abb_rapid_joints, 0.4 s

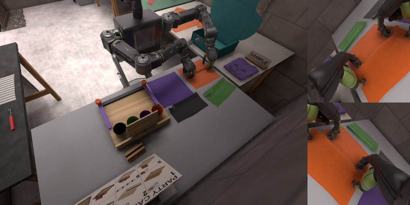R joints 90 -9 -90 94 56 -88 90, 391 183 17, -4 1 -100, 97 25 -4, 45, tips 15 18 124, 24 78 125, 6 78 125, -10 40 66, -21 39 59. L joints 74 93 -74 125 79 -57 22, 391 361 17, -5 0 -100, -97 24 5, 47, tips 15 -17 124, 24 -79 126, 6 -78 125, -10 -40 66, -21 -39 59. Torso joints 238. Base. Camera 874 -416 725, -47 30 -83, 53 85 1
T_ROB_R: MoveAbsJ [90.5,-9.0,-90.5,94.4,55.7,-88.2,90.2], vmax, fine, tool0;
T_ROB_R: g_MoveTo 44.6;
T_ROB_R: Set_thumb [15.3,18.3,124.2];
T_ROB_R: Set_index [23.8,78.3,125.3];
T_ROB_R: Set_middle [6.3,77.6,125.5];
T_ROB_R: Set_ring [-9.9,40.2,65.7];
T_ROB_R: Set_little [-21.4,39.2,59.3];
T_ROB_L: MoveAbsJ [73.8,92.9,-74.0,124.8,79.1,-57.1,21.8], vmax, fine, tool0;
T_ROB_L: g_MoveTo 46.7;
T_ROB_L: Set_thumb [15.3,-16.9,124.2];
T_ROB_L: Set_index [23.7,-79.0,125.7];
T_ROB_L: Set_middle [6.2,-78.3,125.2];
T_ROB_L: Set_ring [-9.7,-40.5,65.7];
T_ROB_L: Set_little [-21.2,-39.1,59.2];
Set_torso [238.3];
Set_base [0.0,0.0,0.0];

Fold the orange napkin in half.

T_ROB_R: MoveAbsJ [90.4,-9.0,-90.5,94.3,55.6,-88.0,90.1], vmax, fine, tool0;
T_ROB_R: g_MoveTo 36.8;
T_ROB_R: Set_thumb [15.5,23.9,124.2];
T_ROB_R: Set_index [23.8,74.3,125.3];
T_ROB_R: Set_middle [6.3,73.6,125.3];
T_ROB_R: Set_ring [-9.9,40.3,65.2];
T_ROB_R: Set_little [-21.4,39.2,58.5];
T_ROB_L: MoveAbsJ [73.9,92.5,-74.0,124.6,79.0,-57.4,21.8], vmax, fine, tool0;
T_ROB_L: g_MoveTo 36.1;
T_ROB_L: Set_thumb [15.4,-21.2,124.4];
T_ROB_L: Set_index [23.7,-75.1,125.6];
T_ROB_L: Set_middle [6.2,-74.4,125.0];
T_ROB_L: Set_ring [-9.7,-39.5,66.0];
T_ROB_L: Set_little [-20.2,-39.1,59.5];
